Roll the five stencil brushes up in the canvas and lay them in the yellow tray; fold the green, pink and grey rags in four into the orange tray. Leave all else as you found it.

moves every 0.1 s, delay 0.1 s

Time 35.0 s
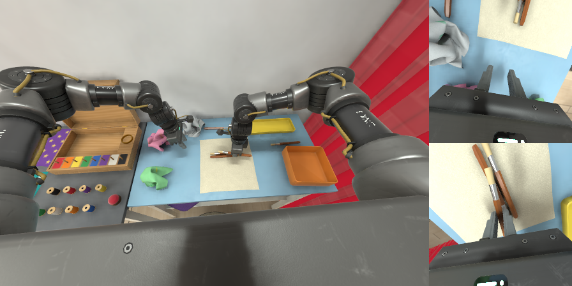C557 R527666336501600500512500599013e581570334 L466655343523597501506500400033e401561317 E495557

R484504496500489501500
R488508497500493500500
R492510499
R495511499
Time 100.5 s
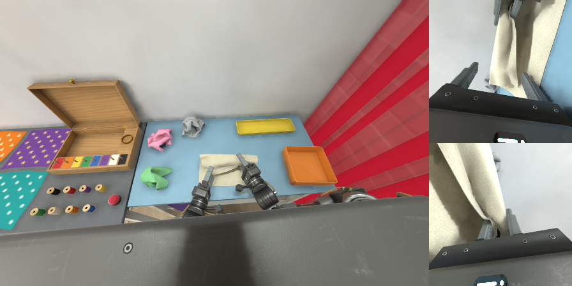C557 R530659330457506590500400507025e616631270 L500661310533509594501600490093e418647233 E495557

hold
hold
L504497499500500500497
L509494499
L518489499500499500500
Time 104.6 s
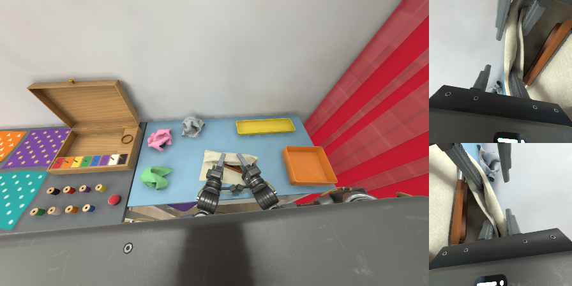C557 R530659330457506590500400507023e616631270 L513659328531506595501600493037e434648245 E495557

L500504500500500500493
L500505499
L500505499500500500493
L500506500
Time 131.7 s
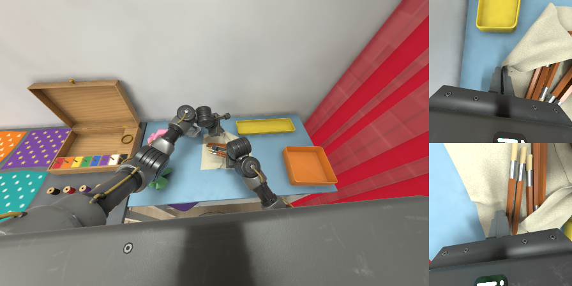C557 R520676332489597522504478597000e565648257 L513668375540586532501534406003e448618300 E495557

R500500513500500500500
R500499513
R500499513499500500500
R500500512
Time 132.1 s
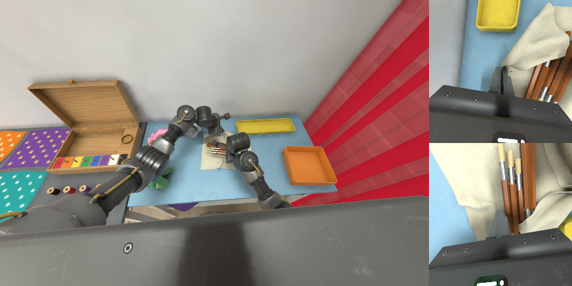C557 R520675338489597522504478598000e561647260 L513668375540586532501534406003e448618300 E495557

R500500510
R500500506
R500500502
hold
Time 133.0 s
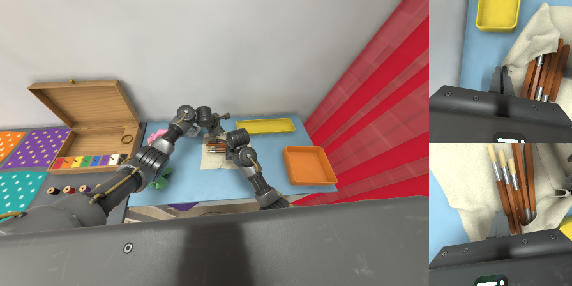C557 R520676341489597520504481598000e558646264 L513668375540586532501534406003e448618300 E495557

R499499498
hold
R500501500
hold
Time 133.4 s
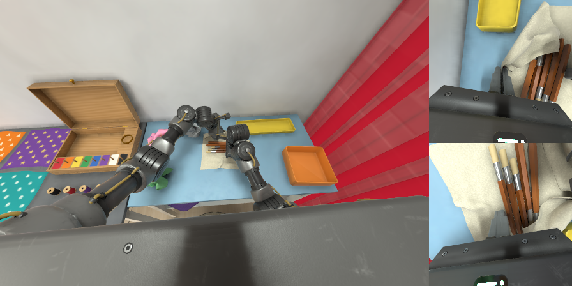C557 R520676340488599509504491600000e554645266 L513668375540586532501534406003e448618300 E495557

R500501500
R500501500
R500502500
hold
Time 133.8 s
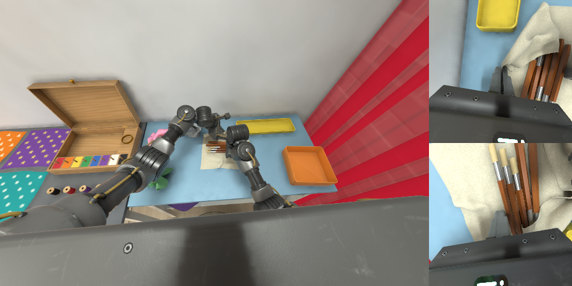C557 R520676340488599509504491600000e554645266 L513668375540586532501534406003e448618300 E495557

R500501499
R500501499
R500502500
hold
R500500500
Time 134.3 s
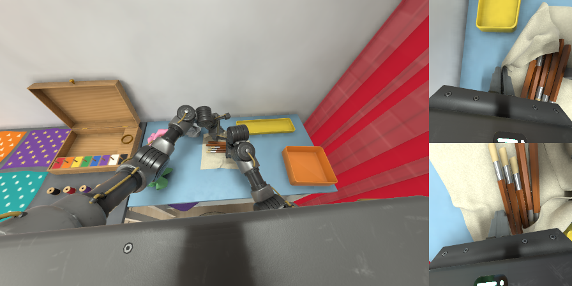C557 R520677340488599510504491599000e554645266 L513668375540586532501534406003e448618300 E495557

hold
hold
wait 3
R500501499500499500500
R500501499499497500510
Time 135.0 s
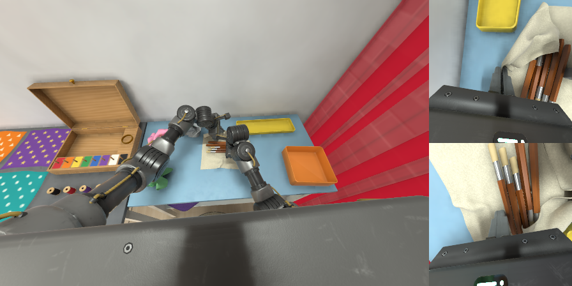C557 R520676340488599509504491600000e554645266 L513668375540586532501534406003e448618300 E495557

R500501498499498500507 L500499497
R500501497500499500510 L500498494
R500501496 L500498493
R500501496500500500505 L500498493
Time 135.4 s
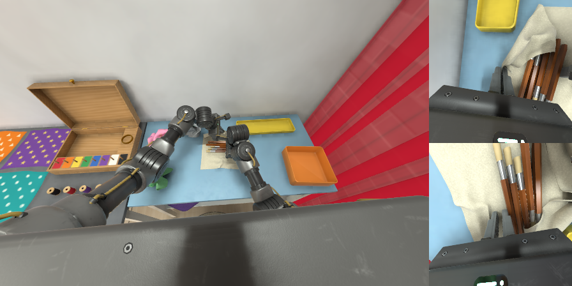C557 R520676340488599509501491600009e553645266 L513668373540586532501534406003e448619299 E495557

R500501496 L500499494
R500501497500500500506 L500499494
R500501497 L500498494
R500501496500500500505 L500498494
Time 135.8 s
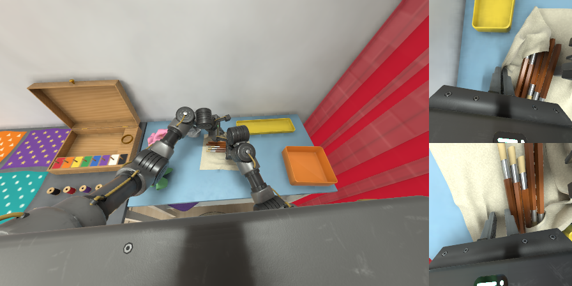C557 R519676339488599509501491600019e554646265 L513667371540586532501534406003e447620298 E495557

R500501496 L500498494
R500501496500500500506 L500498494
R500501496 L500499494
R500501497500500500506 L500499494
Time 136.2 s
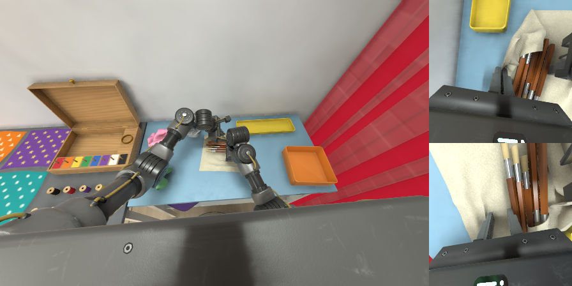C557 R519676337488599509501491600029e554646264 L513666368540586532501534406003e447622296 E495557

R500501497 L500498494
R500501496500500500505 L500498494
R500501496 L500498494
R500501496 L500499494
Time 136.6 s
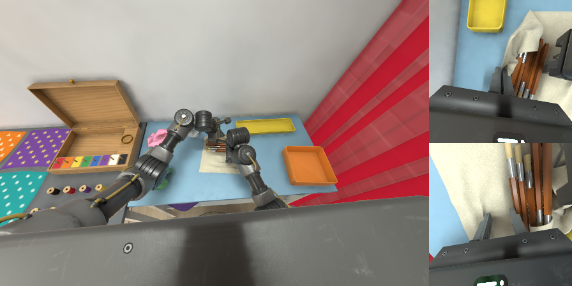C557 R519676336488599509501491600039e554646263 L513666366540586532501534406003e447624294 E495557

R500501495 L500499493
R500501493 L500500492
R500501491 L500500492
R500500491501500500500 L500499492
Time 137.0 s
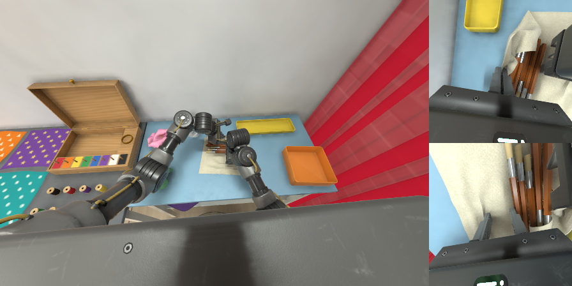C557 R519676334488599509501491600039e555647261 L513665363540586532501534406003e447625293 E495557

R501500491502500500500 L500500492
R501500491502500500500 L500500492
R500500492502500500500 L500500493
R499500494502500500500 L500499494
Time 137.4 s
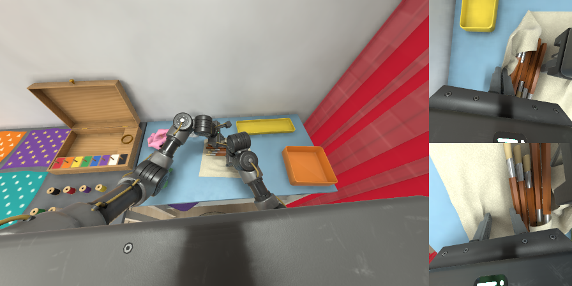C557 R520676330488599511502489599039e557648258 L513665359540586532501534406003e447627290 E495557

R500501495502500500500 L500500495
R500501496 L500500497
R500501497
L500500500
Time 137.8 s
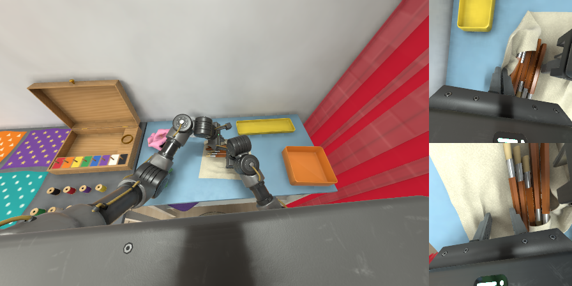C557 R519676328488598514502486599039e559648256 L513665357540586532501534406003e447628289 E495557

hold
hold
R500499500
R500497500501500500500
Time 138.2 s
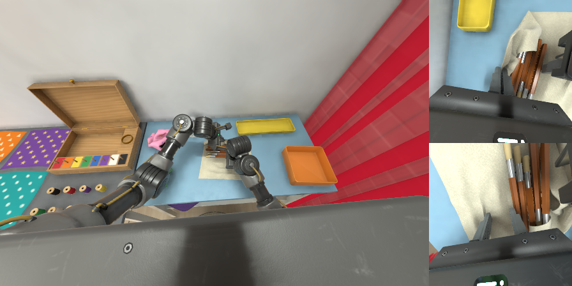C557 R519676328488598514502487599039e559648256 L513665357540586532501534406003e447628289 E495557

R500491500
R501487500
R506485503501500501500
R513486505503499501500
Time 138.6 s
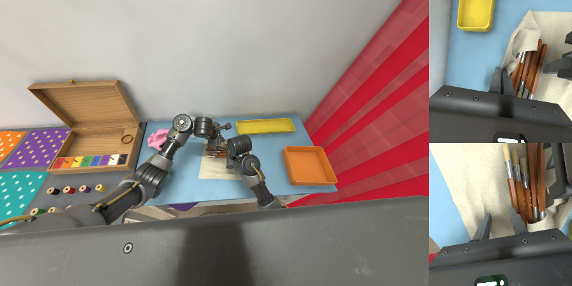C557 R519672328488598515501486599039e560648256 L513665357540586532501534406003e447628289 E495557

R521487508506499502500
R529488511508499502500
R533488513509499503500
R535489513509500503500
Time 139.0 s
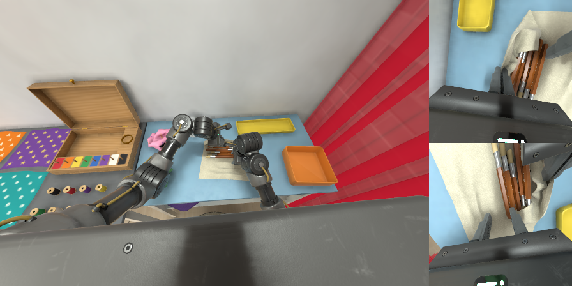C557 R528667331485596522501478598039e561648254 L513665357540586532501534406003e447628289 E495557

R533489513509500503500
R531490512509499502500
R522493509506500501500
R514496505504500500500
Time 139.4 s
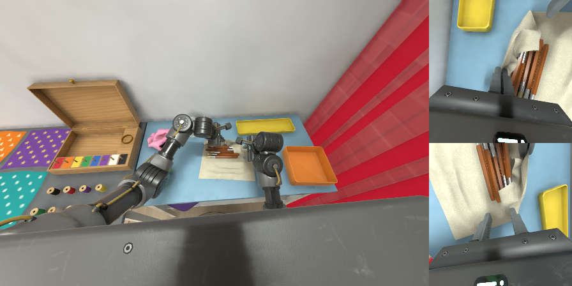C557 R542662337480592534501466594039e557649250 L513665357540586532501534406003e447628289 E495557

R506498503502500500500
hold
hold
hold
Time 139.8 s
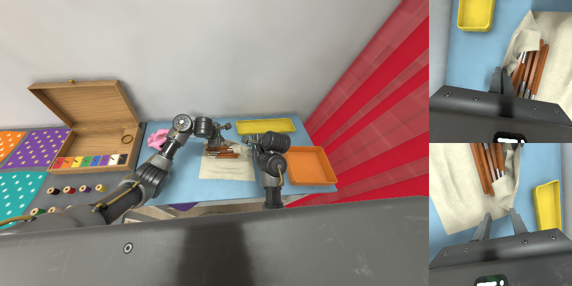C557 R545661338480591537501463593039e555648250 L513665357540586532501534406003e447628289 E495557

hold
hold
hold
hold
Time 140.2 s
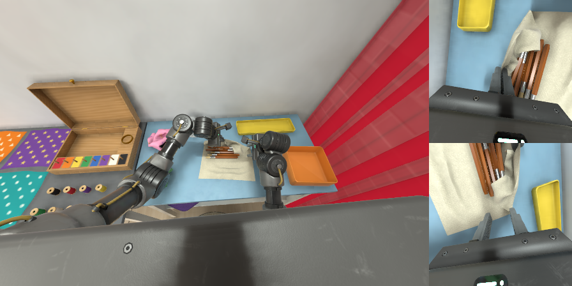C557 R545661338480591537501463593039e555648250 L513665357540586532501534406003e447628289 E495557

hold
hold
hold
hold
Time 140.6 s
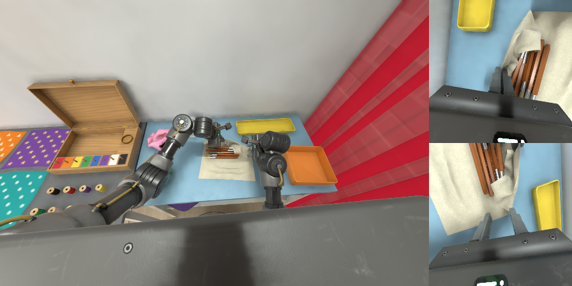C557 R545661338480591537501463593039e555648250 L513665357540586532501534406003e447628289 E495557

hold
hold
hold
hold
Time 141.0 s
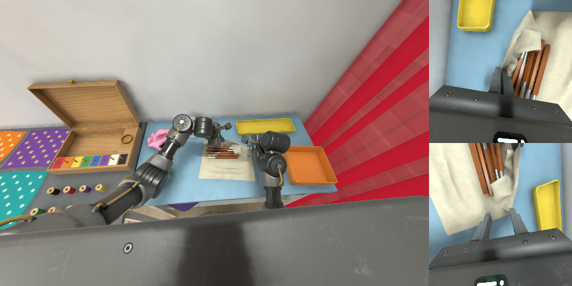C557 R545661338480591537501463593039e555648250 L513665357540586532501534406003e447628289 E495557

hold
hold
hold
R499500501499500500500
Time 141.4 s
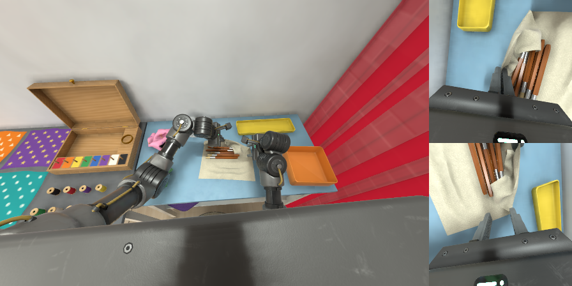C557 R545661338480591537501463593039e555648250 L513665357540586532501534406003e447628289 E495557

R496501502498501500504
R490504505496503501500
R484506507493505502510
R478509509491506503500
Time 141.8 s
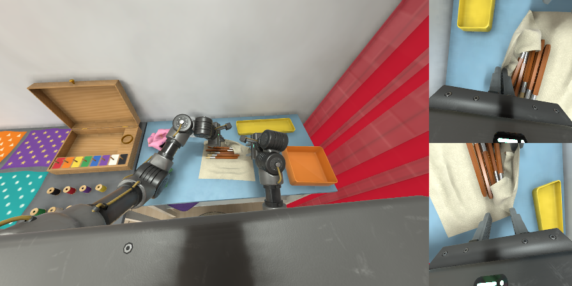C557 R543662339480592534503466594043e556648252 L513665357540586532501534406003e447628289 E495557

R476511510490506503500
R480513508491504502500
R486513505494503501500
R491512501496501501500
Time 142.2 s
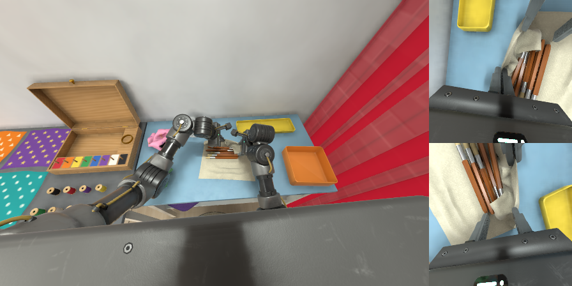C557 R535666343479595523512479597049e554647260 L513665357540586532501534406003e447628289 E495557

R495510500498500501500
R498506500
R499504500
hold
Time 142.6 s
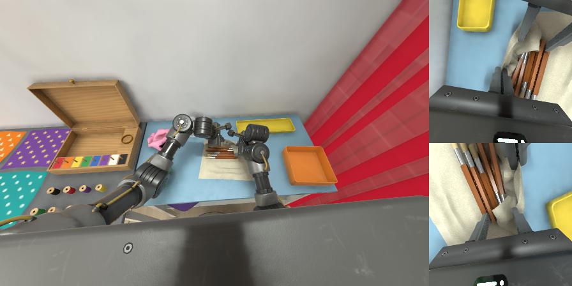C557 R532671344478596520513483598049e552646261 L513665357540586532501534406003e447628289 E495557

hold
hold
hold
hold
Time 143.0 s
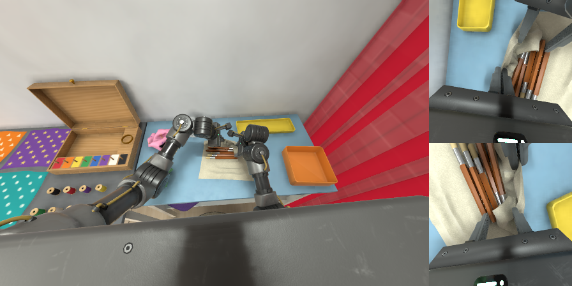C557 R532671344478596520513482598049e552646261 L513665357540586532501534406003e447628289 E495557

hold
hold
hold
hold
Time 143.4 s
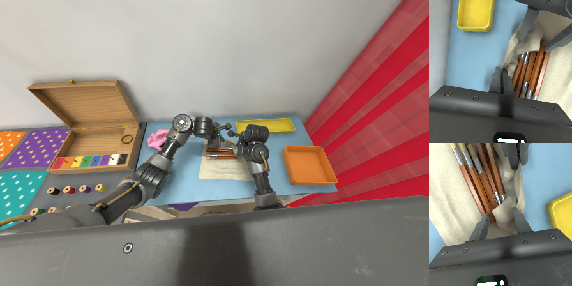C557 R532671344478596520513482598049e552646261 L513665357540586532501534406003e447628289 E495557

hold
hold
hold
hold
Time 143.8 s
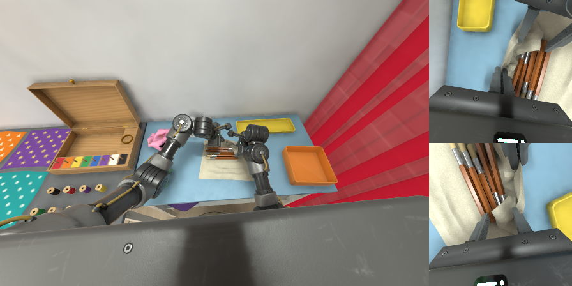C557 R532671344478596520513482598049e552646261 L513665357540586532501534406003e447628289 E495557

hold
hold
hold
R500500500500500500493
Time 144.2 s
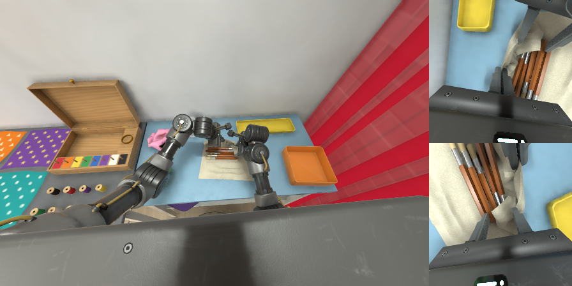C557 R532671344478596520513482598049e552646261 L513665357540586532501534406003e447628289 E495557

hold
hold
R500500499500500500496
R500500499500500500493
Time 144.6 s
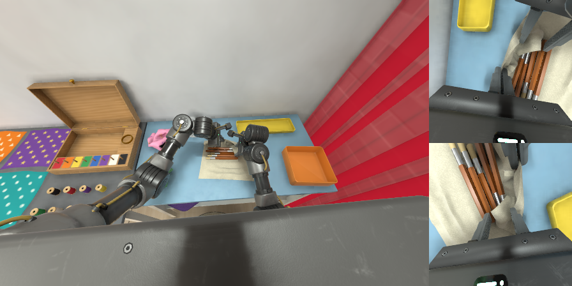C557 R532671344478596520513482598042e552646261 L513665357540586532501534406003e447628289 E495557

hold
R500500500500500500497
hold
R500500500500500500493
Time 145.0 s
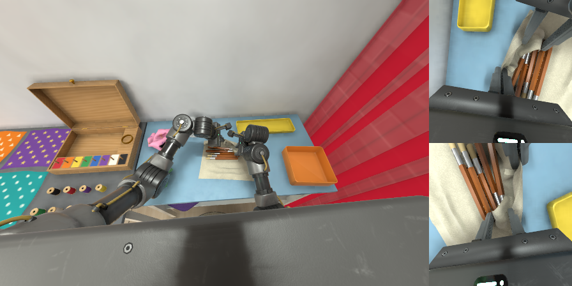C557 R532671343478596520513482598032e552646260 L513665357540586532501534406003e447628289 E495557

hold
R499501500500500500497
hold
R500500500
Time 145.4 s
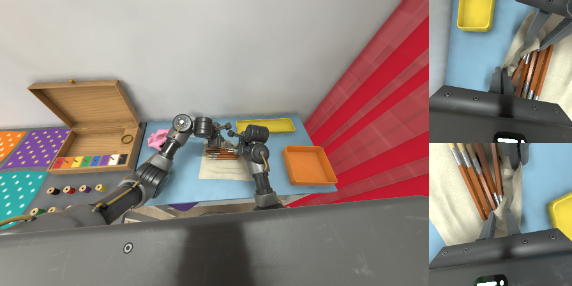C557 R532672343478596520513482598022e552646260 L513665357540586532501534406003e447628289 E495557

R500500500500500500493
hold
hold
hold
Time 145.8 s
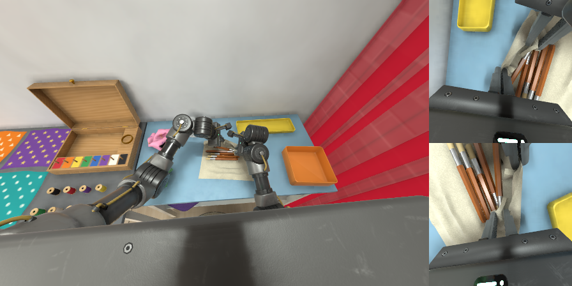C557 R532672343478596520513483598016e552646260 L513665357540586532501534406003e447628289 E495557

R500500500500500500494
hold
R500501500500500500496
hold
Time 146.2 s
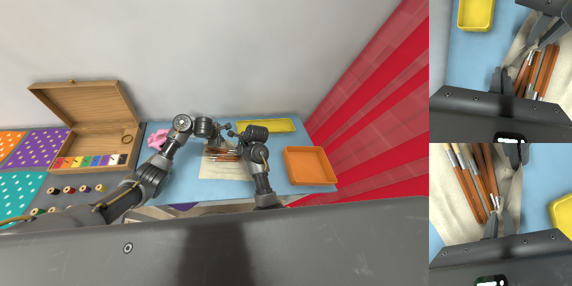C557 R532672344478596520513482598012e552646260 L513665357540586532501534406003e447628289 E495557

hold
R501500500500500500504
hold
hold
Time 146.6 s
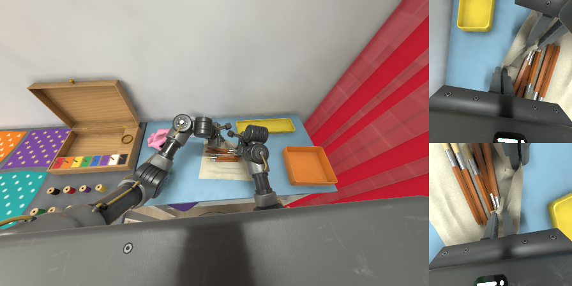C557 R532672344478596520513482598011e552646260 L513665357540586532501534406003e447628289 E495557

hold
hold
hold
hold
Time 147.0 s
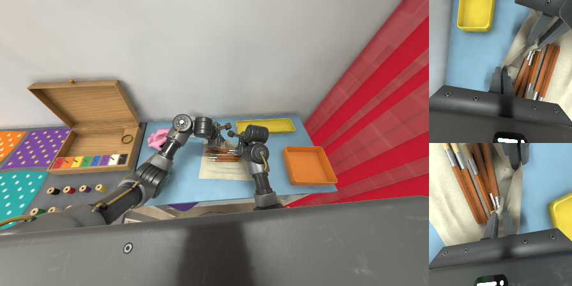C557 R532672344478596520513482598011e552646260 L513665357540586532501534406003e447628289 E495557

hold
hold
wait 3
R500500502
R500500505
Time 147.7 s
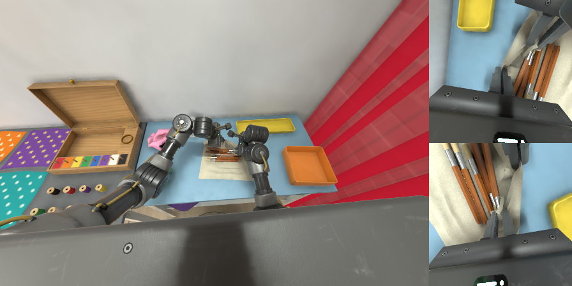C557 R532672344478596520513482598011e552646260 L513665357540586532501534406003e447628289 E495557

R500500508
R501500509
R501500508
R501500506500500500510
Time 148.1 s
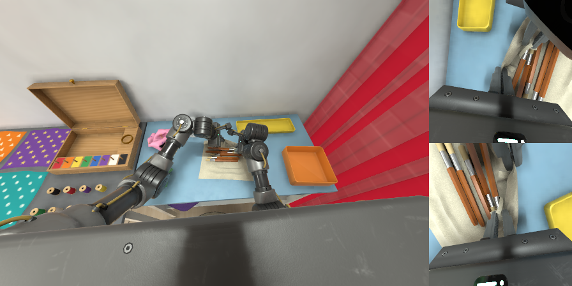C557 R532672346478596520513483598011e551646263 L513665357540586532501534406003e447628289 E495557

R500499503500500500507
R500499501
hold
R500500500500500500496
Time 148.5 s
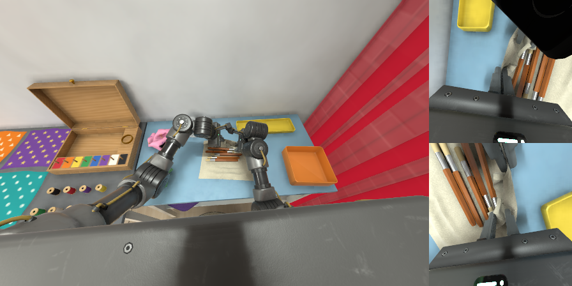C557 R532672348478596520513483598020e551645264 L513665357540586532501534406003e447628289 E495557

hold
hold
hold
hold
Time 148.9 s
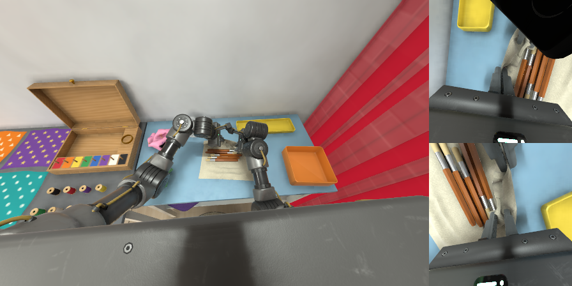C557 R532672348478596520513483598016e551645264 L513665357540586532501534406003e447628289 E495557

hold
R500500499500501500494
hold
R500500499500500500494
R500500500500500500497
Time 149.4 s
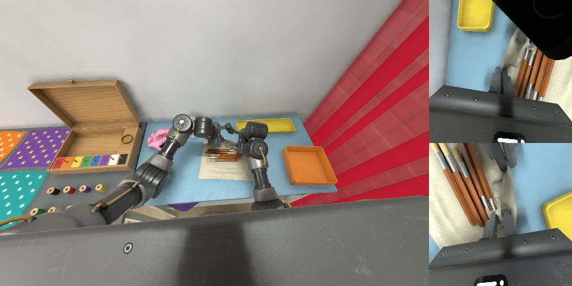C557 R532672348478596520514483598010e551645264 L513665357540586532501534406003e447628289 E495557

hold
R500500500500500500497
hold
hold
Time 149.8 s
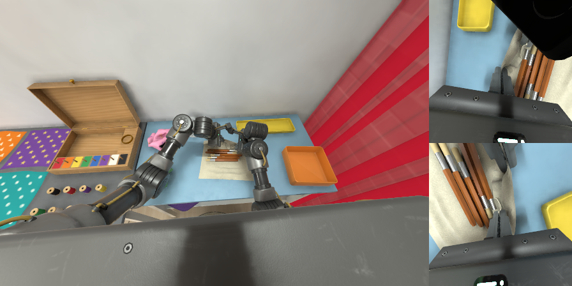C557 R532672348478596520514483598002e551645264 L513665357540586532501534406003e447628289 E495557

hold
R501500500500499500500 L500500499
R501499500500498500504 L500499499499500500500
R502496499501496500500 L500499498498500500500
R503494499502493500500 L500498497497501500500
R504493498503491500500 L501497495495501500500
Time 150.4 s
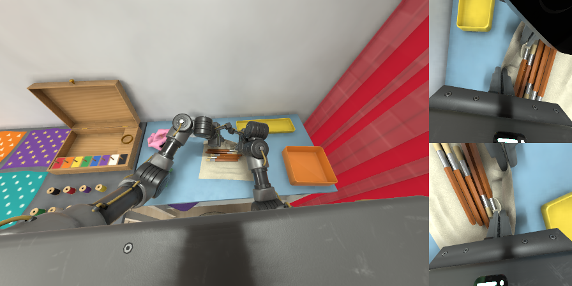C557 R533671348478595520511482598002e550645264 L513665357540586531501533406003e448628289 E495557

R504492497503490500500e501500501 L503494494494501500500
R505492497503489499500e504501501 L507491495495501499500e488478526
R506494497503488499500e501500501 L502495492493501500500e465465540
R505496496503488500500e499500498 L494502490490500501500e470467534
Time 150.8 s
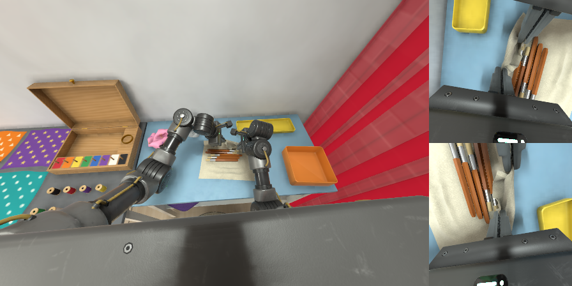C557 R535668347475595520496478597002e550645264 L515662355541588525500527404003e448623295 E495557

R505497494503489500500e501501497 L493503489489500500500e489479519
R506498493503489500500e503501497 L498500490490501500500e499485512
R508498493503489500500e503501497 L500499491491501500500e501486511
R507499494503489500500e501501497 L501499491491500500500e500485511
